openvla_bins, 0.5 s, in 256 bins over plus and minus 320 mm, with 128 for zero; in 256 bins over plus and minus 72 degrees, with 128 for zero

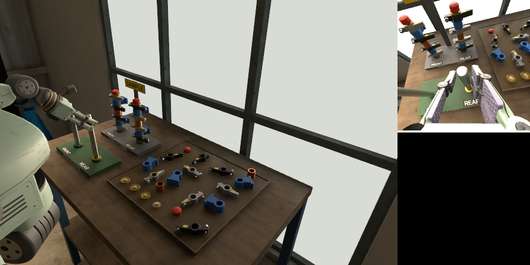R -415 -40 963, 46 40 79, 62 50 -61, 33. Base. Camera 1443, 2 -88 -47

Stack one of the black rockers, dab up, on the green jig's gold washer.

123 135 97 127 140 134 70 128 128 128
